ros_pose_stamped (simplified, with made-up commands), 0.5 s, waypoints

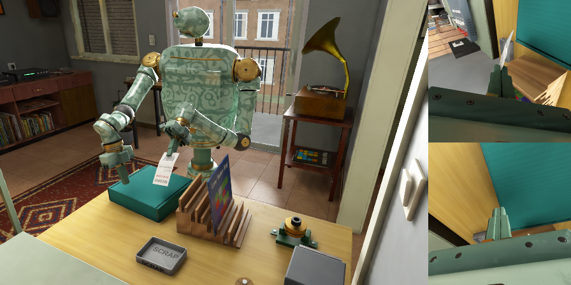R 549 -78 127, 6 25 -97, -98 21 0, 0. L 445 59 212, 85 9 -52, -51 38 -77, 0. Base. Camera 1243 522 662, -86 -31 -40, -35 94 1
right_pose: {position: {x: 0.5490, y: -0.0775, z: 0.1266}, orientation: {x: -0.625, y: 0.770, z: 0.082, w: 0.103}}
right_gripper: {position: 0.0000}
left_pose: {position: {x: 0.4451, y: 0.0590, z: 0.2122}, orientation: {x: -0.504, y: 0.711, z: -0.240, w: 0.429}}
left_gripper: {position: 0.0002}
base: {forward: 0.0000, left: 0.0000, turn_left: 0.000}

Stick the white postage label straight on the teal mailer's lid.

right_pose: {position: {x: 0.5489, y: -0.0775, z: 0.1266}, orientation: {x: -0.625, y: 0.770, z: 0.082, w: 0.104}}
left_pose: {position: {x: 0.4254, y: -0.0312, z: 0.1596}, orientation: {x: -0.596, y: 0.652, z: -0.296, w: 0.364}}
left_gripper: {position: 0.0000}
base: {forward: 0.0000, left: -0.0001, turn_left: 0.000}
